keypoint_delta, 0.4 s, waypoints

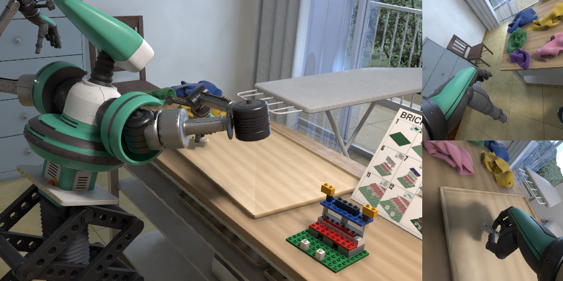R -3 690 1623, 0 100 0, 25 0 97, 4, tips 18 33 106, 18 59 107, 7 45 63, -10 42 56, -22 42 51. L -570 430 1816, -2 100 -1, -35 -2 -94, 96, tips 15 12 123, 21 -106 124, 4 -106 125, -13 -107 122, -28 -104 102. Base. Camera 719, 2 39 92, 100 -5 0

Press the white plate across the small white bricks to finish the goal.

R500497500501500505499500496t501505498i501493496m500500500r500502499l500500500 L500500500 B500500500
